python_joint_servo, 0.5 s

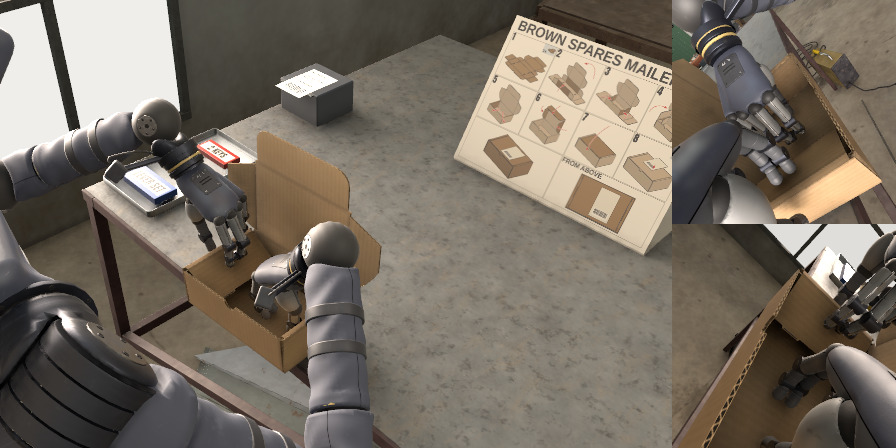R joints 36 23 -40 107 65 -86 -39, 451 -30 741, 8 1 -100, -3 100 1, 34, tips 15 23 124, 23 71 125, 6 72 125, -10 41 65, -21 39 58. L joints 36 40 -35 115 80 -78 -36, 450 109 790, 8 -9 -99, -9 99 -10, 36, tips 15 -22 124, 24 -74 126, 6 -71 124, -9 -40 66, -21 -39 60. Torso joints 548. Base. Camera -80 -682 1565, 56 56 -61, 72 -70 1
right.servo_j([0.625, 0.402, -0.698, 1.873, 1.137, -1.494, -0.677])
right.gripper.move(0.034)
right.move_thumb(0.015, 0.023, 0.124)
right.move_index(0.023, 0.071, 0.125)
right.move_middle(0.006, 0.072, 0.125)
right.move_ring(-0.010, 0.041, 0.065)
right.move_little(-0.021, 0.039, 0.058)
left.servo_j([0.632, 0.705, -0.602, 2.005, 1.395, -1.366, -0.621])
left.gripper.move(0.036)
left.move_thumb(0.015, -0.022, 0.124)
left.move_index(0.024, -0.074, 0.126)
left.move_middle(0.006, -0.071, 0.124)
left.move_ring(-0.009, -0.040, 0.066)
left.move_little(-0.021, -0.039, 0.060)
torso.move(0.548)
base.move(0.000, 0.000, 0.000)

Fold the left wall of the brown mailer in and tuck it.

right.servo_j([0.617, 0.403, -0.705, 1.861, 1.131, -1.489, -0.689])
right.gripper.move(0.035)
right.move_thumb(0.015, 0.022, 0.124)
right.move_index(0.024, 0.073, 0.125)
right.move_middle(0.006, 0.072, 0.124)
left.servo_j([0.656, 0.673, -0.661, 1.984, 1.327, -1.395, -0.596])
left.gripper.move(0.035)
left.move_index(0.024, -0.071, 0.125)
left.move_middle(0.006, -0.073, 0.126)
left.move_ring(-0.009, -0.040, 0.065)
